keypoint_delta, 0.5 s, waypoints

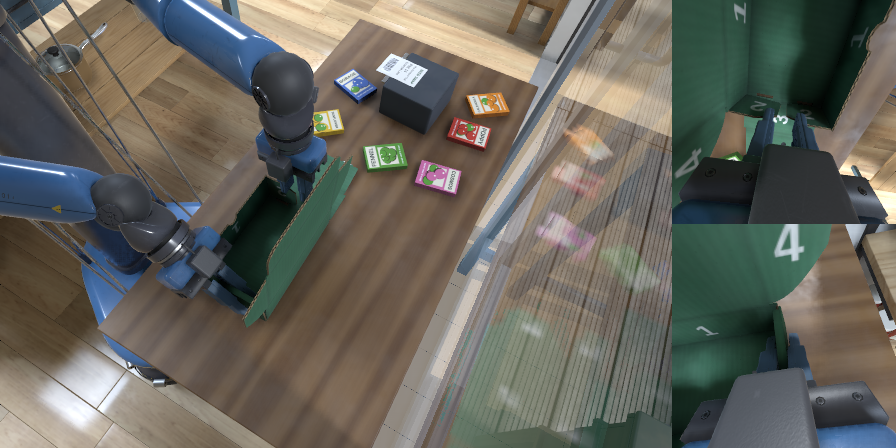R -127 633 212, 64 68 -36, -47 -3 -88, 14. L -51 602 401, 2 100 -2, -88 2 47, 26. Base. Camera 668, 2 88 48, 100 -3 0

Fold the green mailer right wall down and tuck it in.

R501522496493503493498502501 L501512501492498505500501500 B500500500
